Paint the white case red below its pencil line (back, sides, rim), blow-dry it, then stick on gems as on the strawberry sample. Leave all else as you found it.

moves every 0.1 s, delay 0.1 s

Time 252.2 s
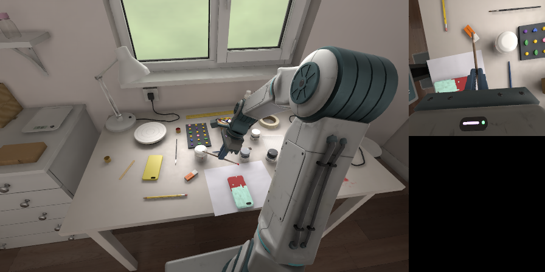C543 R518643372471596498491499600005e545530307 E489542

R536513459501496484500
R535512460502496484500
R533511461502496484500
R526509469502497487500
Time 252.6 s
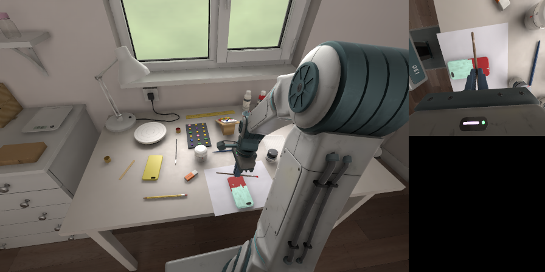C543 R533648355493600500485499599005e539525296 E489542

R518506480501498491500
R509503490
hold
R500500500
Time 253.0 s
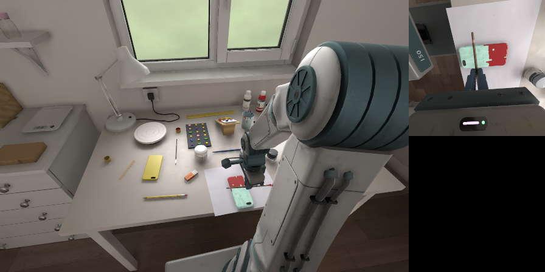C543 R541651345507600501482500598005e536523290 E489542

hold
hold
hold
hold
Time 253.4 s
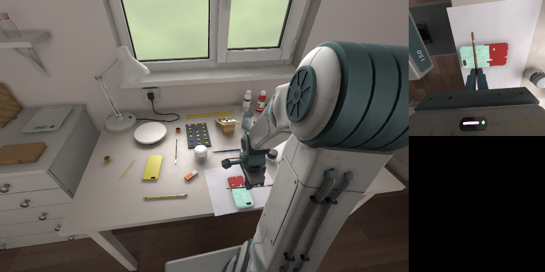C543 R541651345507600501482500598005e536523290 E489542

R493502503500501500509
R483504506500502500500
R470506510500504501500
R461508512500505501509e500505520
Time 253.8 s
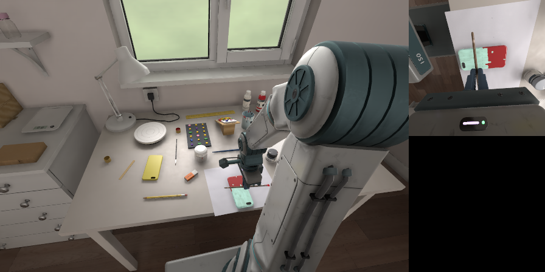C543 R537652347507600501484500599006e535524293 E489542

R459511513500505501500
R463512512500505502509
R474511507
R487508504500502501500
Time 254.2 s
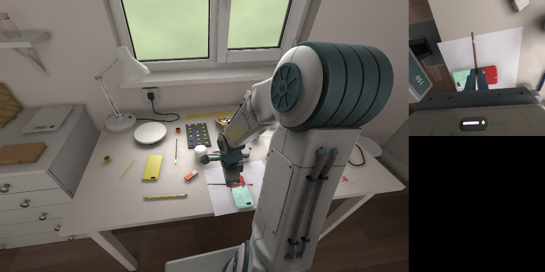C543 R521656352505600500491500600006e534527303 E489542

R496506501500501501500
R500505501
R501504500500500501500
R500502500500500502500
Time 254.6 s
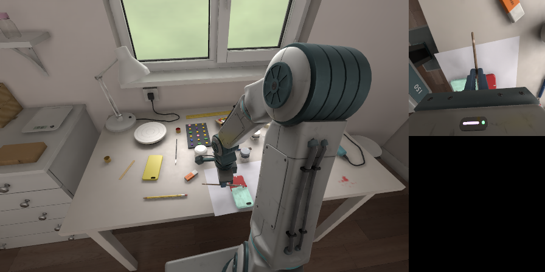C543 R519659353504600500492500600006e534528306 E489542

R495501497500498502500
R491500495500497501500
R487500493500496501500
R485500493500495501500
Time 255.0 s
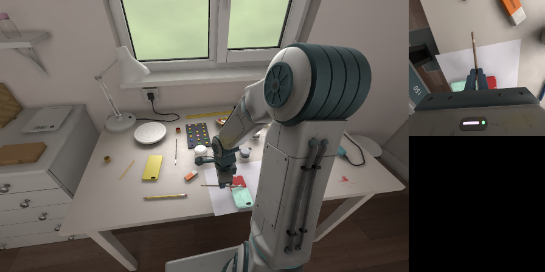C543 R517659352502600500490500599006e534528306 E489542

R484500492500494502500
R484500492500494502500
R484500492499494502500
R484500492499494501500
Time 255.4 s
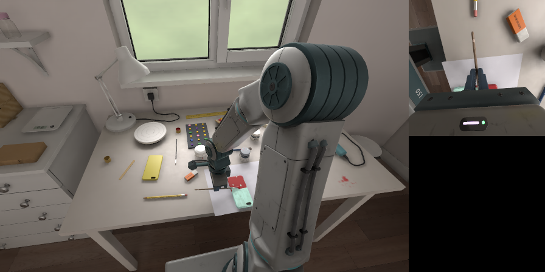C543 R511659348500600500482500598006e533527305 E489542

R486500493500495501500
R488500493500495501500
R490500495500496501500
R492500496500497501500
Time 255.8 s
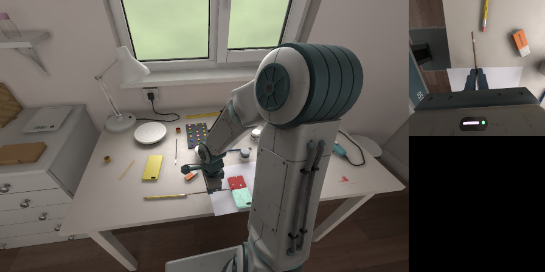C543 R504659345498600500474500596006e531527304 E489542

R495496497500498501500
R499493499
R511494506500505500500
R525496513500510500500
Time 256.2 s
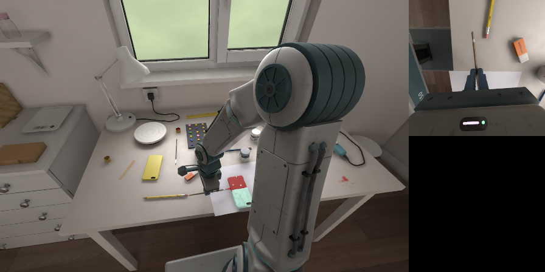C543 R502658344497600500471499596006e531527303 E489542

R535498514499513500500
R536500510500513500500
R528503507500510500500
R517505505500506500500e509503506
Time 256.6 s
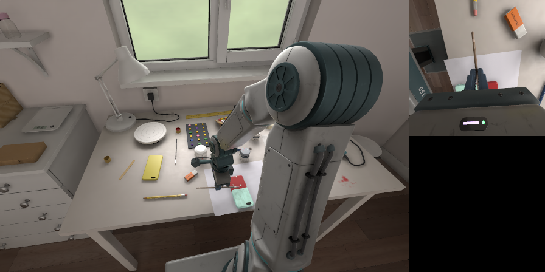C543 R515657349497600500488500599006e534527302 E489542

R507506504e507503507
R501505501
R496502498500499501500
R491501495500497501500
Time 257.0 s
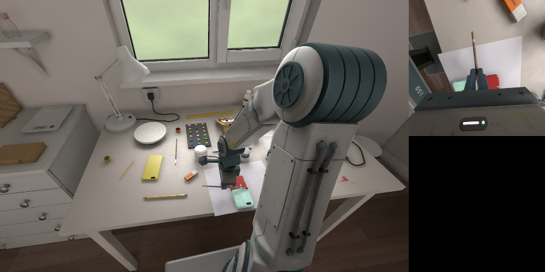C543 R519659350497600500493500600006e537528304 E489542

R487500494500495502500
R484500493500494502500
R484500492500494502500
R484500491500494501500
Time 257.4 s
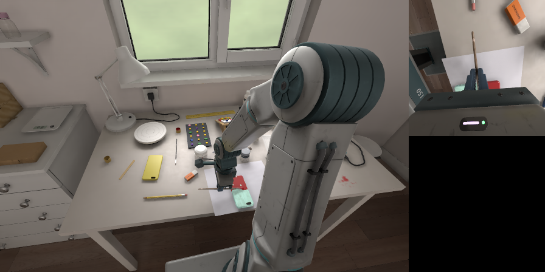C543 R514659348495600499487500599006e536527304 E489542

R484500491500494501500
R484500492499495501500
R486500493499495502500
R488500493500495502500
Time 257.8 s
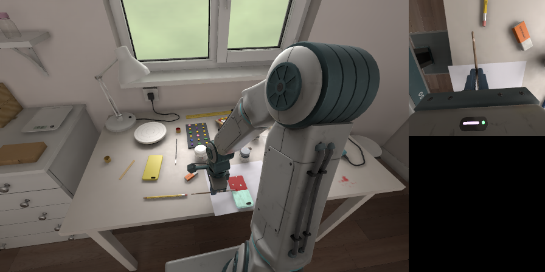C543 R508659345493600499479500598006e534527303 E489542

R490500494500496501500
R491500496500497501500
R494497498
R498493498500499500500
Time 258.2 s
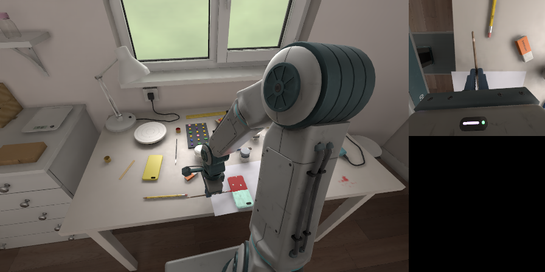C543 R503659342492600498473500596006e533527303 E489542

R500487499
R501485500
R507489501
R517495502500501498500
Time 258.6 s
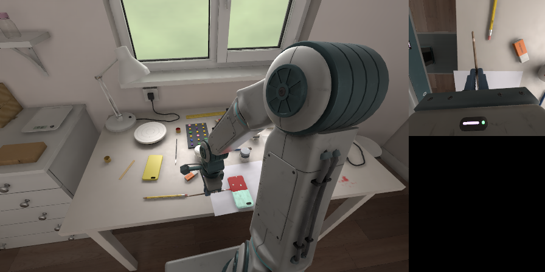C543 R503655342492600498472499596006e533525298 E489542

R531497503500503496500
R542497504501503495500
R549496504502503494500
R551496504502504494500
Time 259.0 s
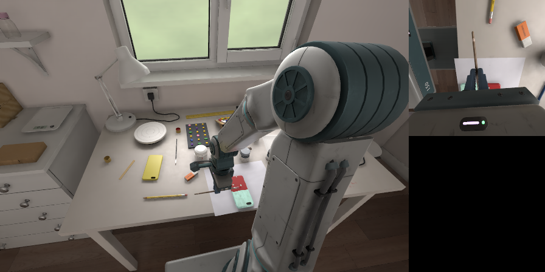C543 R514653343496600499475500597006e534524294 E489542

R550495504501504494500
R547496504501504494500
R536497503501503495500
R524498502
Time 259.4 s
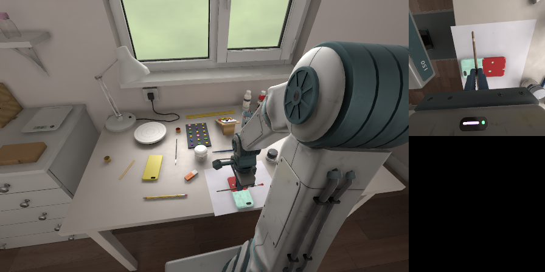C543 R535651345504600501480500598006e535523290 E489542

R512499501500501498500
hold
hold
hold
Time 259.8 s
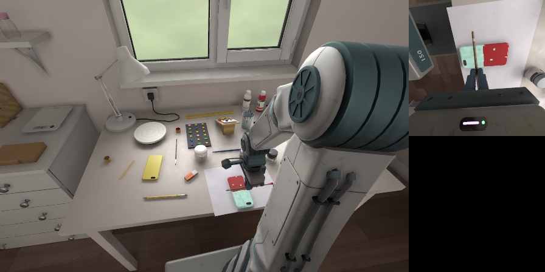C543 R541651345507600501482500598006e536523290 E489542

hold
hold
hold
R491501502500500502490
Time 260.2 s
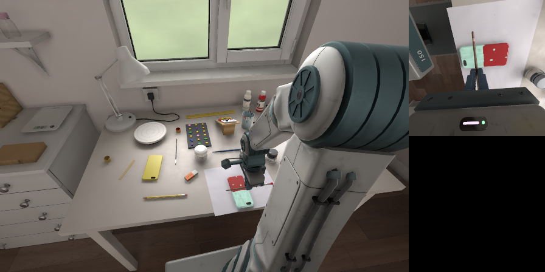C543 R541651345507600501482500598006e536523290 E489542

R479504505500499504500e505502508
R464507508499499506500
R454509510498499509500
R451511510498499509500
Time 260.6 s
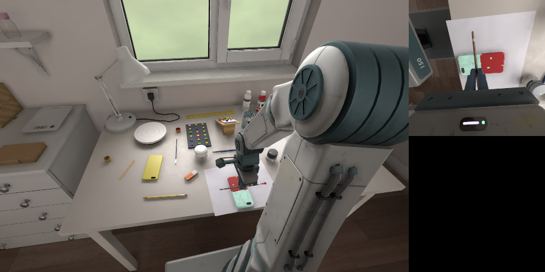C543 R533652347502600501481500598005e537524293 E489542

R456512510499500509500
R470511507499500506500
R484509503
R495508501500500501500
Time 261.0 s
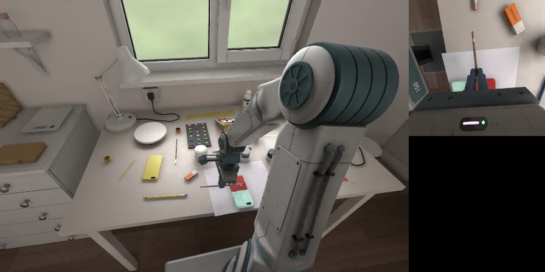C543 R516657351491600498481500598005e539527303 E489542

R499507500
hold
hold
R500497500
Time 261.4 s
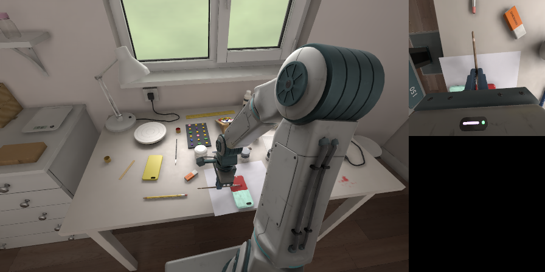C543 R514660351490600498481500598005e539529306 E489542

R499495500
R493496501
R486499501
R481500501
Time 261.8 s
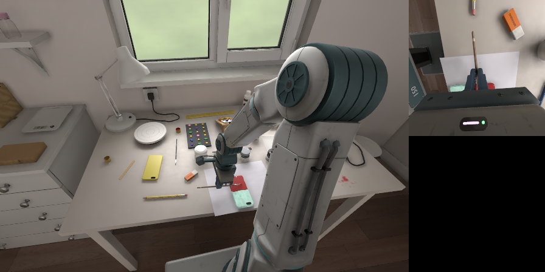C543 R513658351490599498481500598005e538528306 E489542

R482500500
R489503500
R496506501
hold
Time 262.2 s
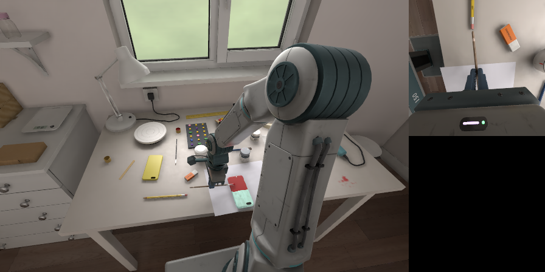C543 R507659351490600498481500598005e536529307 E489542

R500501500
R500497500
R501495501
R503495506
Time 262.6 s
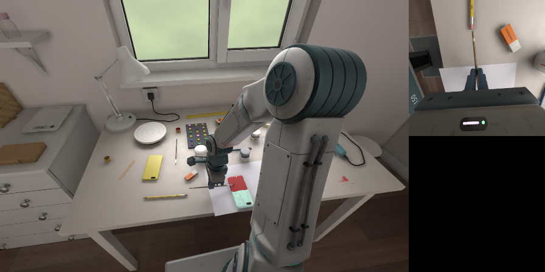C543 R506660351490599498481500598005e536529308 E489542

R505498511e508503505
R508500516e509505509
R509501518
R508500517
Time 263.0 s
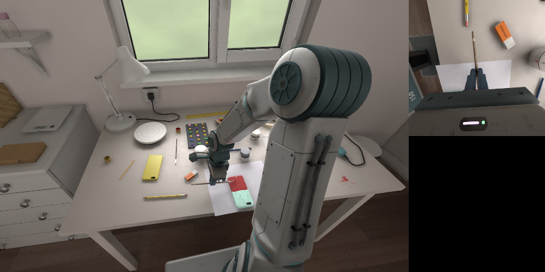C543 R508658356490599498481500598005e538530309 E489542

R506501514
R504503508
R501505503
R500504500
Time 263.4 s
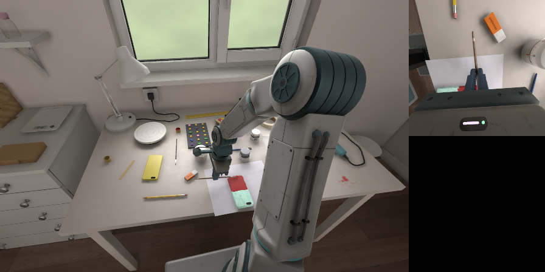C543 R511659361490599498481500598005e540532313 E489542

hold
R500497500
R500494500
R501492499
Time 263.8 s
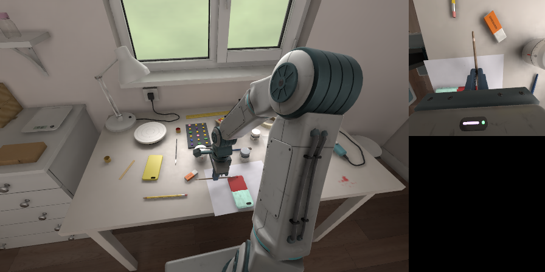C543 R511660361490600498481500598005e540532313 E489542

R505492497
R516490491501500498500
R527489485501500496500
R537490480501500494500
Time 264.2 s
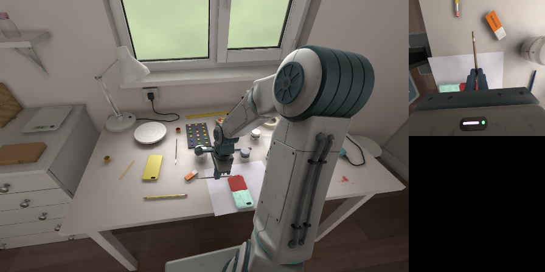C543 R515655359492600499481499598005e539528305 E489542

R543492478501500492500
R545493476501500492500
R543493477501500493500
R533495482501500494500
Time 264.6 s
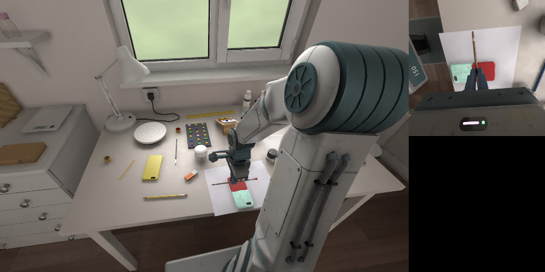C543 R533652350502600501481500598005e538524293 E489542

R522496488
R511498494500500498500
hold
hold
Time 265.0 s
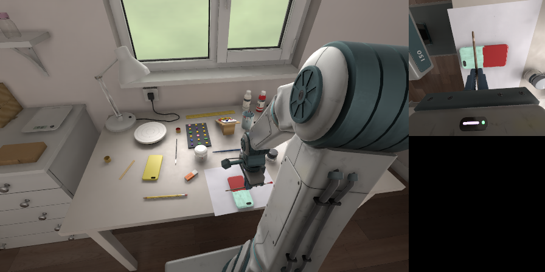C543 R541651345506600502481500598005e536523290 E489542

hold
hold
hold
hold
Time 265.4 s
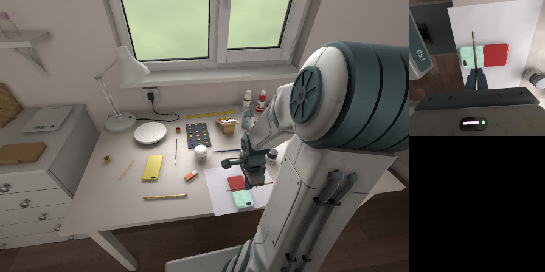C543 R541651345506600501481500598005e536523290 E489542

R495497501500498500500
R488494502500495499500
R473495505500490499500
R460498508500486500500
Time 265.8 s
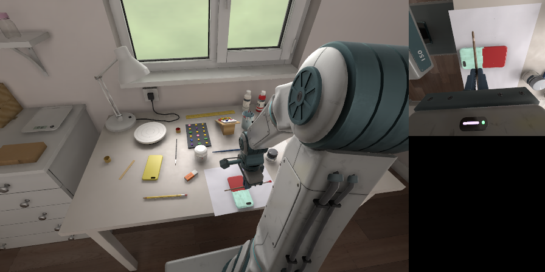C543 R539650346507600502477500597005e535523289 E489542

R452501510500482500500
R450503510500481500500
R448504510500481500500e498505521
R448504510500481500500e497506524
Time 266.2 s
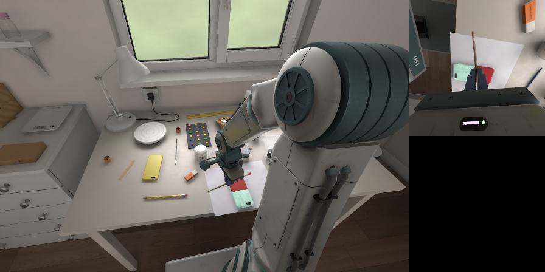C543 R520650349507600503455500589005e533524293 E489542

R448503510501481500500e494507525
R448503510501481500500
R448504510501481500500
R448504511500481500500
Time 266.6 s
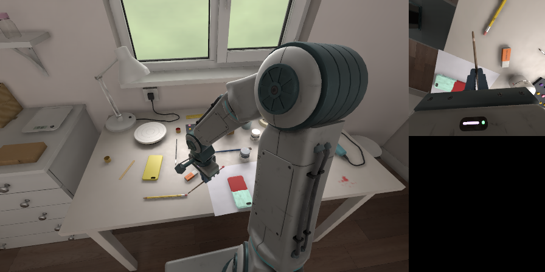C543 R498651354507600506432500574005e530527304 E489542

R448503510500481500500
R449503510501481500500
R448503510501480501500e483516527
R448503510501480501500e482519528
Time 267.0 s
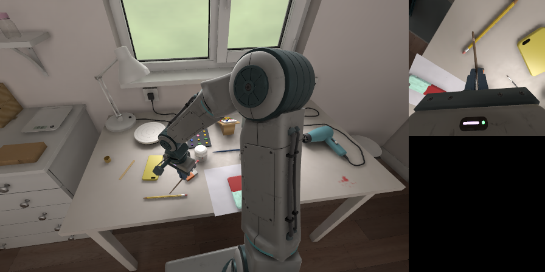C543 R474653358505600509413500549005e522534318 E489542

R448503511500481500500e480520527
R448503510501481500500e477521525
R448504510501481500500
R448504510501481500500
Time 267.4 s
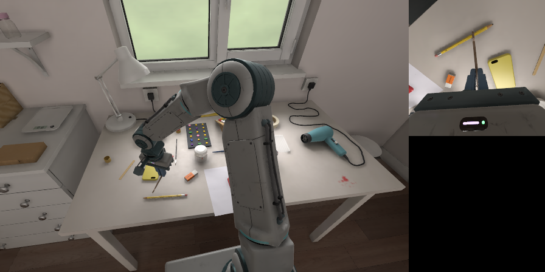C543 R455654362503599510403500526005e515541327 E489542

R448503510501481501500
R449504510501481501500
R456507508501484500500
R465512506500487500500e479525514
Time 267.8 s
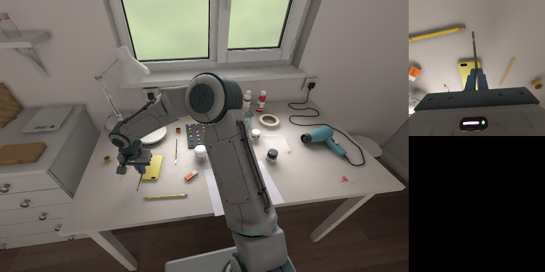C543 R430656367500599511400500495005e500554336 E489542

R480517504500492501500e487520512
R493520502e493514508
R499517500e495508504
R500513500e497506503
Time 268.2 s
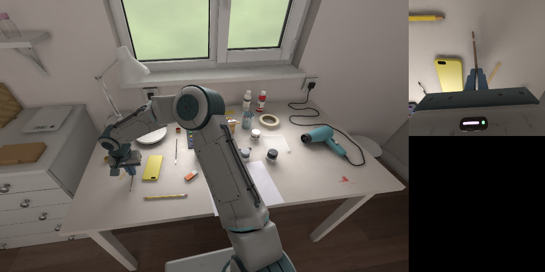C543 R423662368498599511401500486005e497560339 E489542

R501508500
R501505500
hold
hold
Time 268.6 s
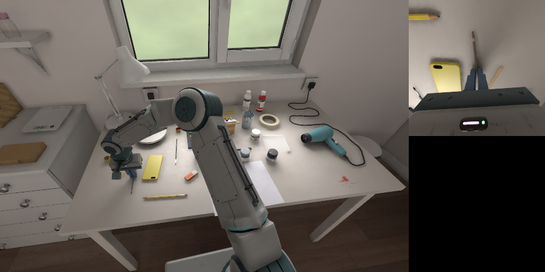C543 R423666368498599511401500486005e496561340 E489542

hold
R500500500501500500510
R500499500501500500512
R500498500500500500500
